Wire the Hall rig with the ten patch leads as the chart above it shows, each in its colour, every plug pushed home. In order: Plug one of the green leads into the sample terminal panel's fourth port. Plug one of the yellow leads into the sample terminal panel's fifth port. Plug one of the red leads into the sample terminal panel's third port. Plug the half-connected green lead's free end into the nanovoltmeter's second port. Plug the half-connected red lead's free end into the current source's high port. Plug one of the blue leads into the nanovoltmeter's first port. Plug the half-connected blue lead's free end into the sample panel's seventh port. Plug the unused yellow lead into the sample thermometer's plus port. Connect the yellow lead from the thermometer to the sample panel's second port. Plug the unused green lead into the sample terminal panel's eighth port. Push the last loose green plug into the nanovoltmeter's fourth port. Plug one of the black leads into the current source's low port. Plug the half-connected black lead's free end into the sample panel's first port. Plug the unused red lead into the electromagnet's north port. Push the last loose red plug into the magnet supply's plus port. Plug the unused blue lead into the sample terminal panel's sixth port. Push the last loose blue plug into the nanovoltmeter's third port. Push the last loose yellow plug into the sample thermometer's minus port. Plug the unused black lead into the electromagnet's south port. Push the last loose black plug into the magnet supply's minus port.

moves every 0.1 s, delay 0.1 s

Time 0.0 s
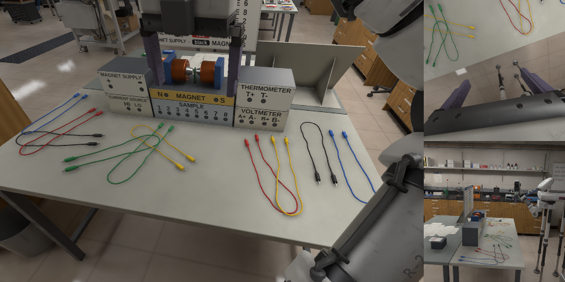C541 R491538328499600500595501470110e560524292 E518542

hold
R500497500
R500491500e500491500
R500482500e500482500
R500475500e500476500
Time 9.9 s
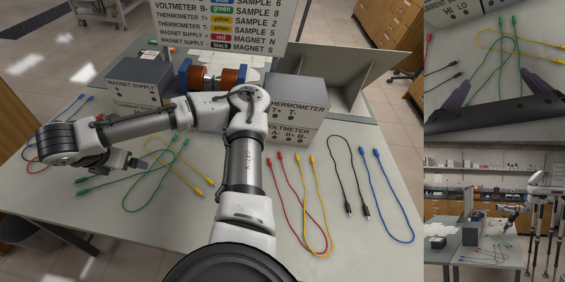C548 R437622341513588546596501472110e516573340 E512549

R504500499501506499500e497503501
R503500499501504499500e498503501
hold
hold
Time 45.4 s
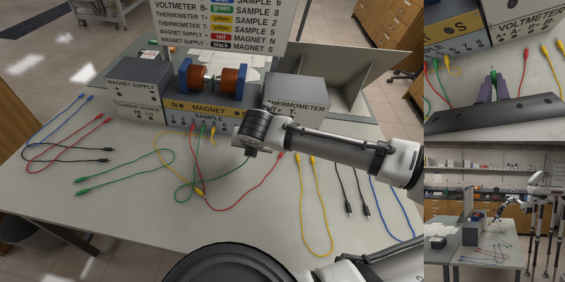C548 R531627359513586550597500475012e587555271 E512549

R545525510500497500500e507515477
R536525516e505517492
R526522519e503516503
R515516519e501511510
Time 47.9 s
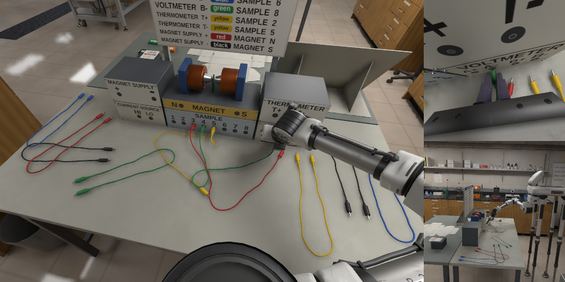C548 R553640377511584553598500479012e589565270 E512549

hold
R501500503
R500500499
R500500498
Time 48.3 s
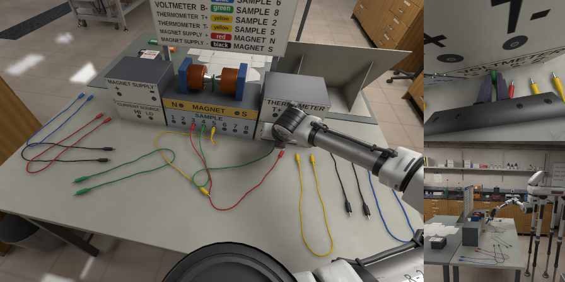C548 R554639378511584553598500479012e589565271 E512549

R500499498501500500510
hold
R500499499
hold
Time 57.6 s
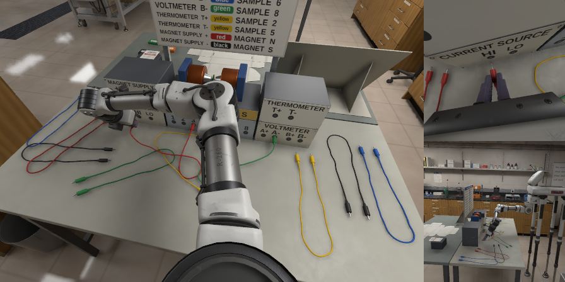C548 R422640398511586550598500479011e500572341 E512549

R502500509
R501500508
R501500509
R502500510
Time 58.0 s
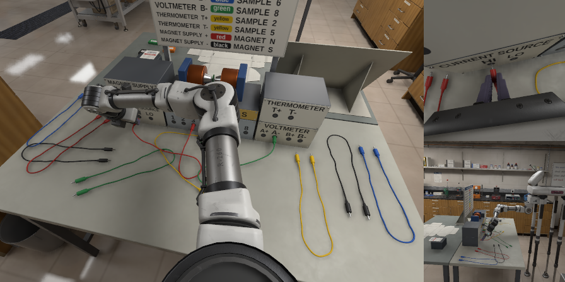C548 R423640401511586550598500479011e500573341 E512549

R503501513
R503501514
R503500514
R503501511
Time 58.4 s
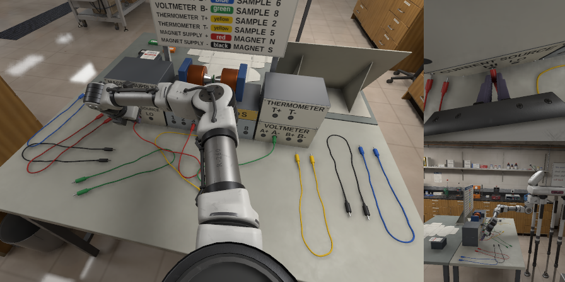C548 R424640404511586549598500479012e499574342 E512549

R502501504e501496500
R501501500
R500501499
hold
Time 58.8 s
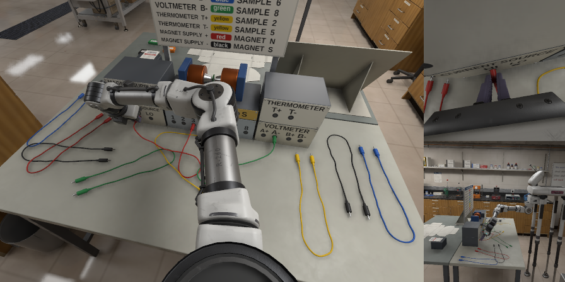C548 R424640404511586550598500479011e500572341 E512549

hold
R501500500500500500511
hold
hold
hold
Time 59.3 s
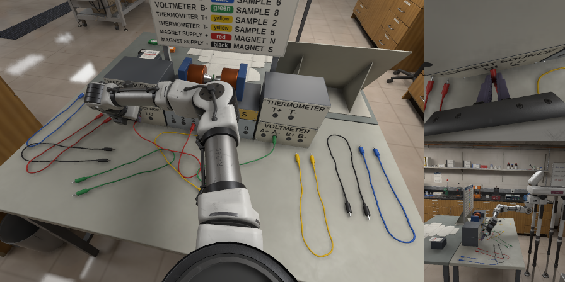C548 R424640404510586551598500480011e500572341 E512549

hold
hold
hold
hold
R501488492
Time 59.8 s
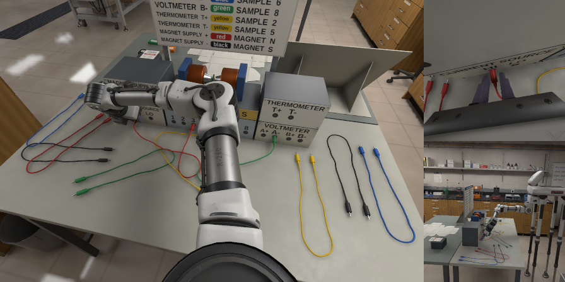C548 R424640404511586551598500479022e500572341 E512549

R505476483
R522474477e530479497
R540482476e543481495
R552488477e554484491
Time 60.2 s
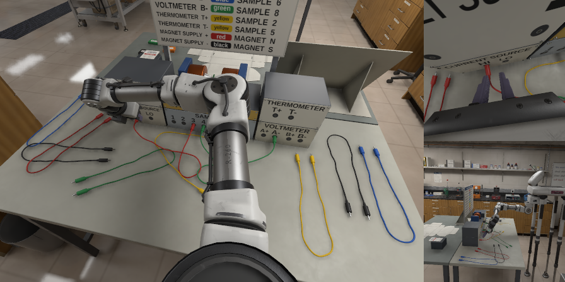C548 R430632397510585551598500480022e506568341 E512549

R555490477e557486487
R555491477e554487484
R555491477e554487480
R555491477e553489476
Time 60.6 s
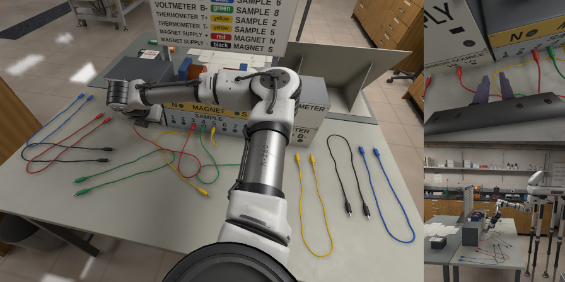C548 R451628388510585551598500480022e528561336 E512549

R556491477499500500500e552490472
R556491477e550489468
R555491477e549489464
R555491477499500499500e548490460
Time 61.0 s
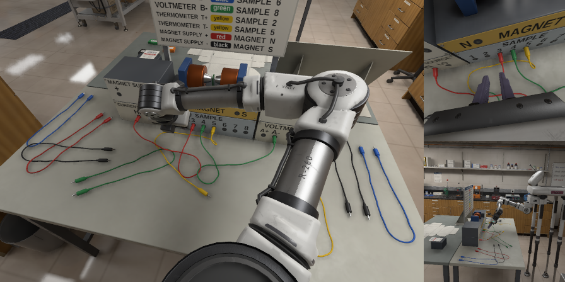C548 R473624379510585551598500480022e549557325 E512549

R555491477e547492455
R556492478e544493451
R556493479499500500500e541495447
R556494482e537496444
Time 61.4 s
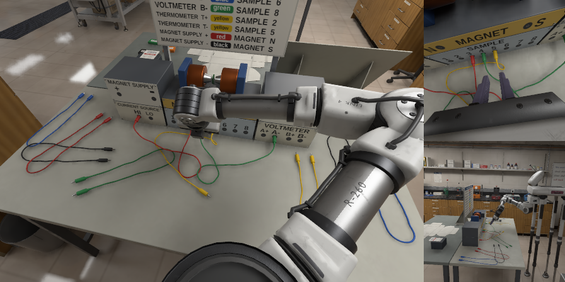C548 R495620370510586551598500480022e568553307 E512549

R557496483e533499441
R558497486e529501440
R559499488e524503440
R559501490
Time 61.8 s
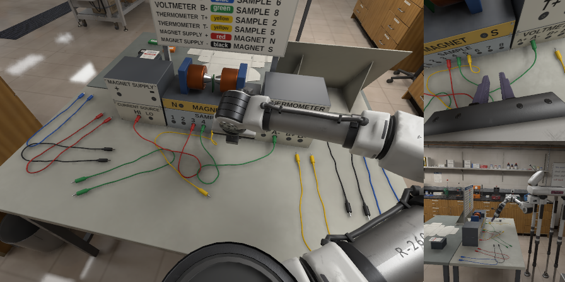C548 R518618363510586550598500480022e582553283 E512549

R559503492499500500500
R559504495e509508454
R559506498e506507459
R559508500e504508465
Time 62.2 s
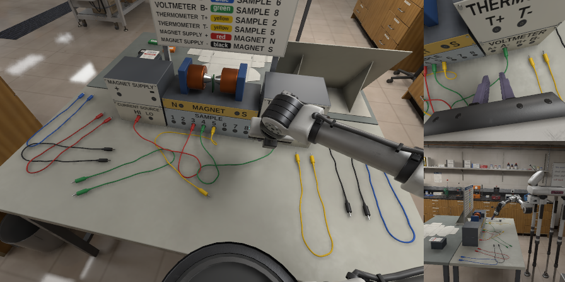C548 R542620361510586550598500481022e589556262 E512549

R559509502e503510471
R559510503
R559511504
R558511504499500500500e502513487
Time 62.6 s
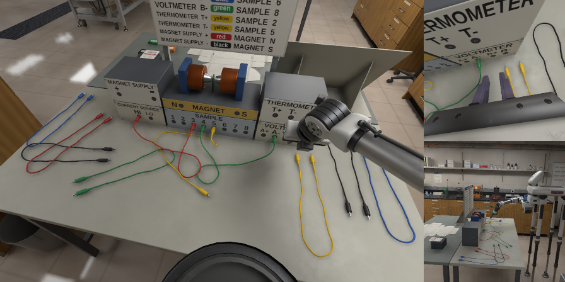C548 R565623361510586550598500481022e590560249 E512549

R558511505e501509493
R558511504
R558511504
R558511504e502515502
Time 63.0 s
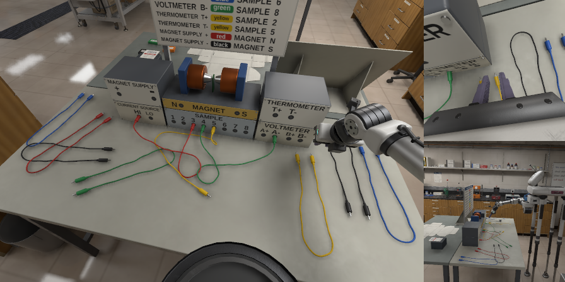C548 R589627363509587549598501481022e591565245 E512549

R558511505500500499500e502515507
R559510505e502515511
R557511505e501515512
R554509504
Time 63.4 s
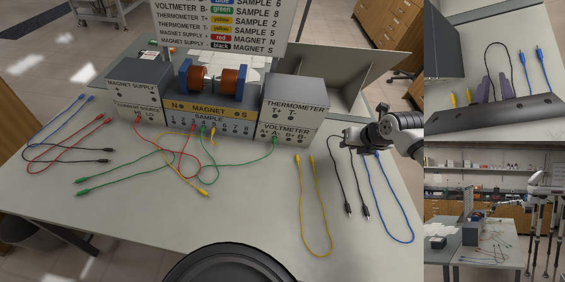C548 R612633365509587549598500481022e592573247 E512549

R547509504
R537505503
R525505502499500500500
R514502501
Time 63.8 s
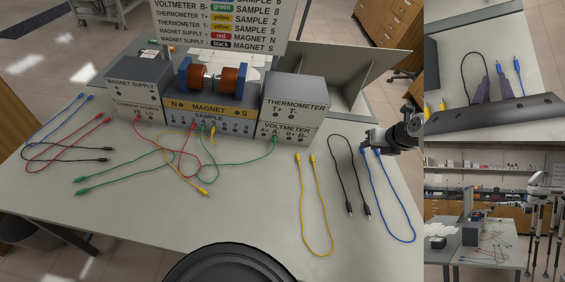C548 R630635366509586549598500481022e592577253 E512549

hold
R500500500
hold
hold
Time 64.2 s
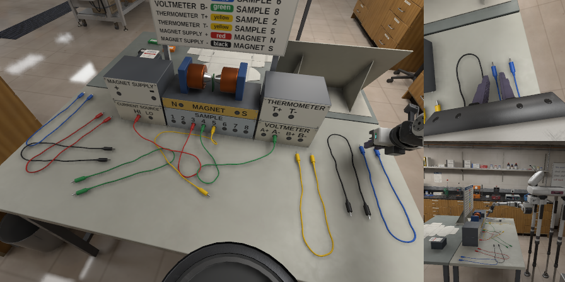C548 R632635367509587549598500481022e592578255 E512549

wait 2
R500510505e499502504
R501520510e499509512
R501524511e498512511
R502521508e498512509
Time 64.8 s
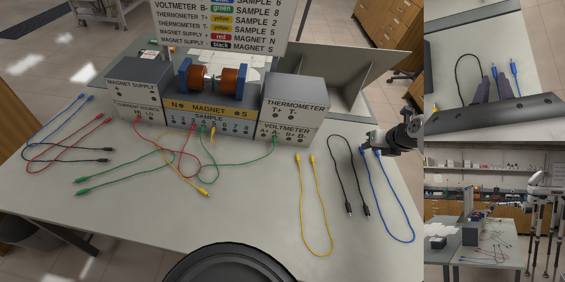C548 R632639369509587549598500481022e591580257 E512549

R501515504e499508506
R501510502e499505503
R500506500e499502498
hold
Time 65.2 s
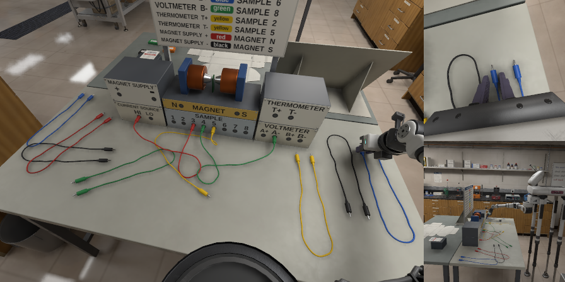C548 R633646371509587549598500481022e591584260 E512549

hold
R500499500500500500478
hold
R500500500
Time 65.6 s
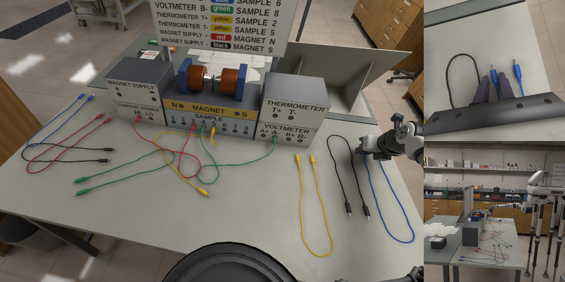C548 R633647371510587549598500481022e591584260 E512549

hold
hold
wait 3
R498487497
R494473491
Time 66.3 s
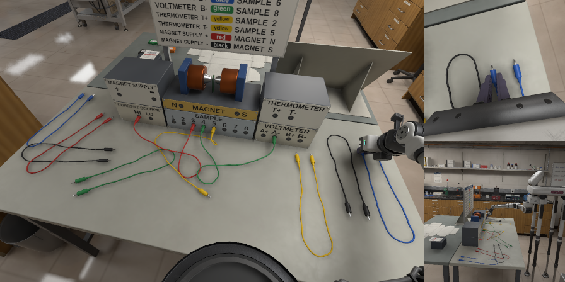C548 R633647371510587549598500481011e591584260 E512549

R482468482e502479471
R469474474
R459483469e499479457
R455488467500500501500e497483458
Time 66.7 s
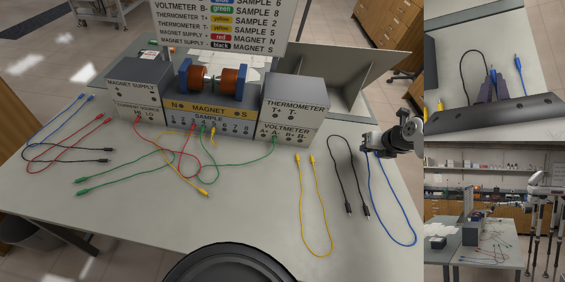C548 R626636364510587549598499481011e592577250 E512549

R453491467e495485460
R453490468e493485462
R452491471500500500500e492484467
R450491475e492486473
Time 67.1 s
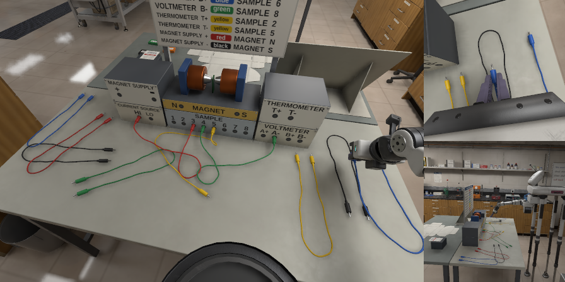C548 R608632351510586549598500480011e590570234 E512549

R447490482500501501500e493485481
R445490489e496487491
R445491502e500487509
R446493514e505491522
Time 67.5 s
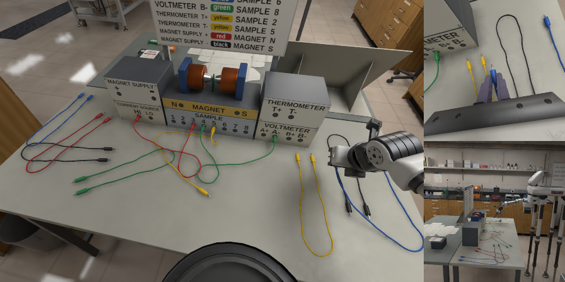C548 R587627343511586549598500479011e587564225 E512549

R447499522e507493536
R449503524
R450509525
R450515525e505507551
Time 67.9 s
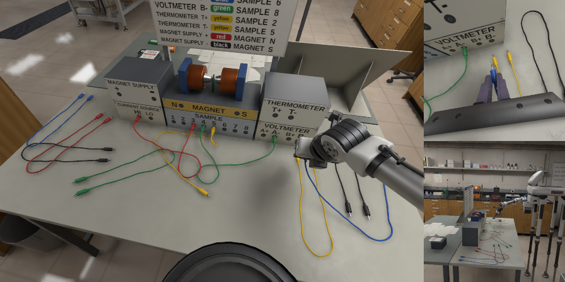C548 R566626350510587549598500479011e589561238 E512549

R452519524
R455521524
R466521525501500500500
R478520527
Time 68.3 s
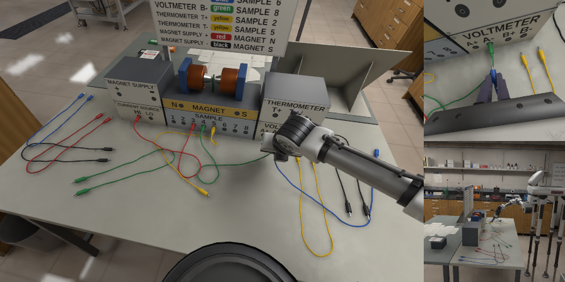C548 R547633360510587549598500479011e591565258 E512549

R490515523e496510528
R497510517
R501505509
hold
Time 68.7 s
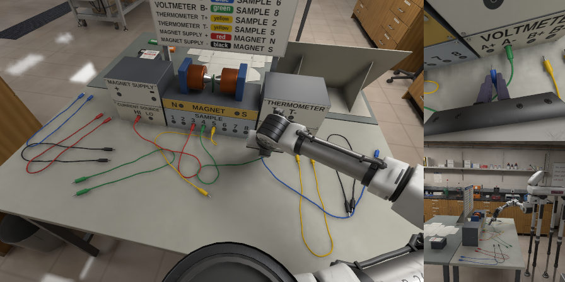C548 R541640369510587549598500479011e589570271 E512549

hold
hold
hold
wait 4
R503498506
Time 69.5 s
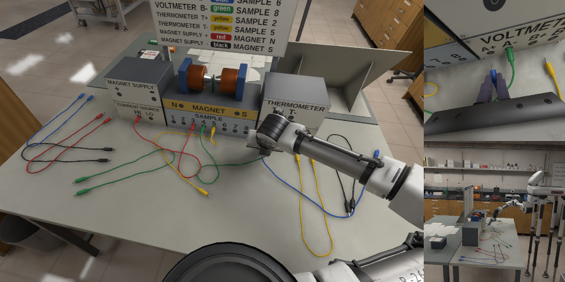C548 R541640370510586549598500479011e589571271 E512549

R506496512
R505496513
R503498511
R502500509
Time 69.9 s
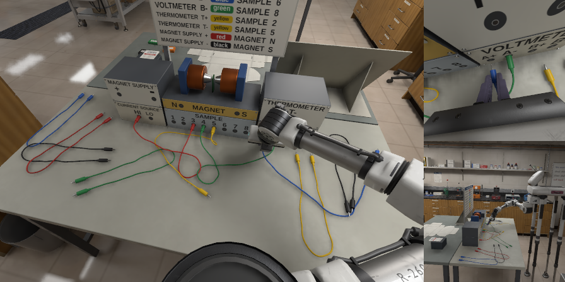C548 R543639374510587549598500479011e589571273 E512549

R502500509
R502500509501500499500
R502500510
R503500513e497497509
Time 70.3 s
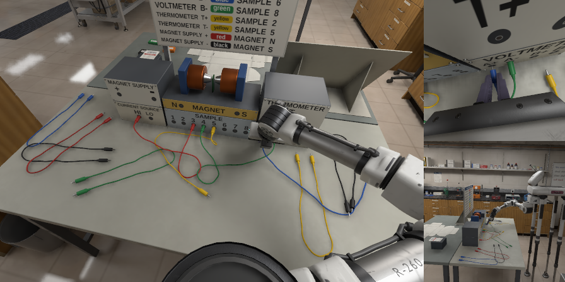C548 R543639377511586549598500479011e588572276 E512549

R503500514e497498509
R504500514
hold
R502500504502500500500
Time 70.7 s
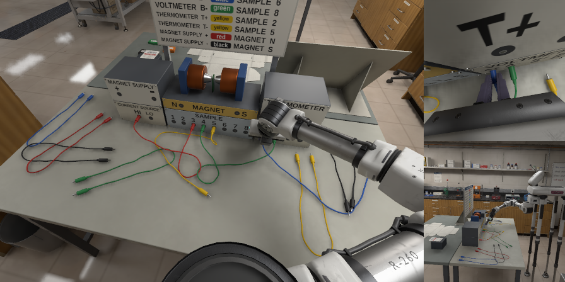C548 R544639380511587548598499479012e587570279 E512549

R501500500
R500500499
R500500499501500500511
hold
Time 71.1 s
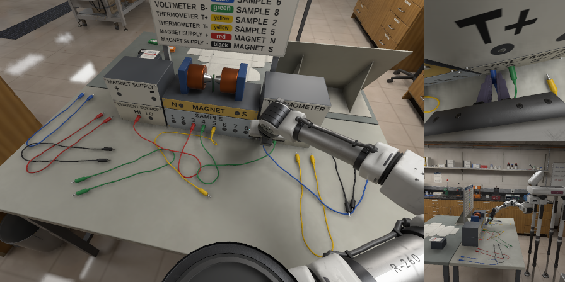C548 R544639379511586549598500479011e588571277 E512549

hold
hold
hold
hold
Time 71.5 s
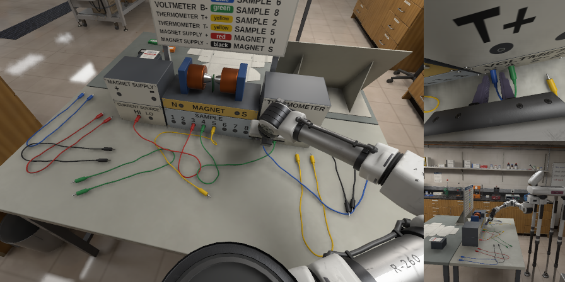C548 R544639379510586549598500479022e588571277 E512549

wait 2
R501488492
R504477483500501500500
R519474474500503500500e506481467
R534481469500506500500e507484456
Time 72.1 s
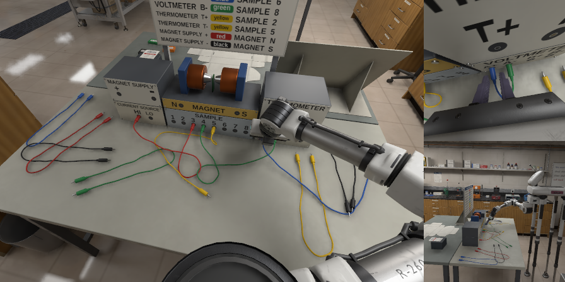C548 R544635376511586549598500479022e588568274 E512549

R545488466500507500500e506489449
R547490467500507500500e504492448
R549492468500507500500e501495450
R550493471499507500500e499495454
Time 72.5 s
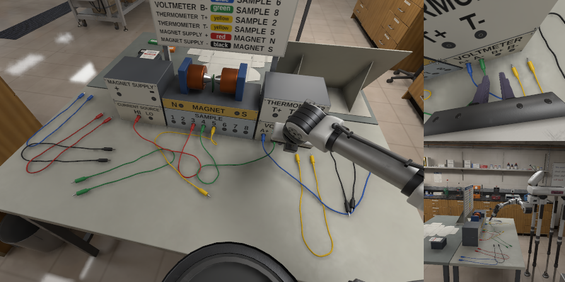C548 R560629363515586549596500471022e591563255 E512549

R553495476499507500500e497497463
R556497482500507500500e497500469
R558500488500508500500e498503479
R558502494500508500500e499504490
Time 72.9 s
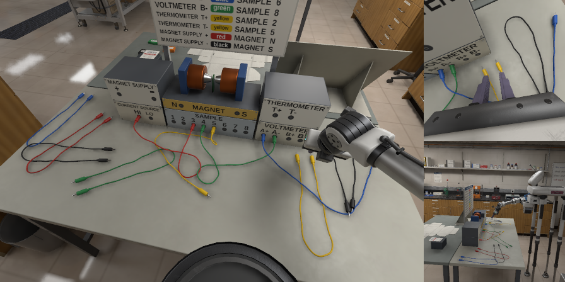C548 R581626353519586547592500462022e590562239 E512549

R558505501499508500500e501506500
R558507505499508500500e502507507
R557508510500508500500e503508514
R556509513500508499500
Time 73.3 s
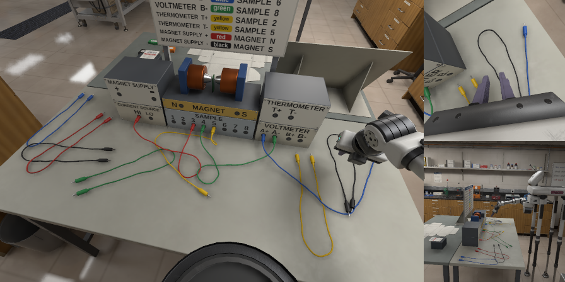C548 R605628353524587544588500452022e590565238 E512549

R555510517500508499500
R553511518500507499500
R549511518500506499500e502513530
R543509516500505499500e501510530
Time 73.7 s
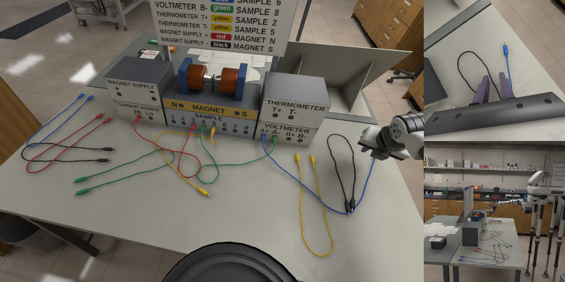C548 R627632359528587541582500443022e591570247 E512549

R533506512500504499500e500507524
R523505509500503500500e499506517
R512503505500502500500
hold
